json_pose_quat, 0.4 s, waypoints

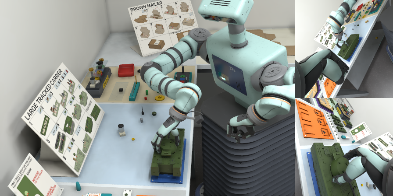R 512 126 88, -2 0 -100, 99 -13 -2, 60, tips 12 4 105, 17 76 106, 4 77 105. L 389 350 202, 0 0 -100, -53 85 0, 0, tips 18 -37 68, 15 -41 105, 5 -37 62. Base. Camera 1015 1022 919, -38 -77 -52, -87 49 -9
{"right": {"position": [0.512, 0.126, 0.088], "rotation": [0.007, -0.753, -0.658, 0.008], "gripper": 0.060, "thumb": [0.012, 0.004, 0.105], "index": [0.017, 0.076, 0.106], "middle": [0.004, 0.077, 0.105]}, "left": {"position": [0.389, 0.350, 0.202], "rotation": [0.001, -0.278, 0.961, -0.001], "gripper": 0.000, "thumb": [0.018, -0.037, 0.068], "index": [0.015, -0.041, 0.105], "middle": [0.005, -0.037, 0.062]}, "base": [0.000, 0.000, 0.000]}

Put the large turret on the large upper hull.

{"right": {"position": [0.512, 0.125, 0.086], "gripper": 0.045, "thumb": [0.012, 0.017, 0.105], "index": [0.018, 0.069, 0.106], "middle": [0.004, 0.071, 0.105]}, "left": {"position": [0.389, 0.349, 0.203], "thumb": [0.018, -0.037, 0.069], "index": [0.015, -0.040, 0.105]}, "base": [0.000, -0.001, 0.000]}
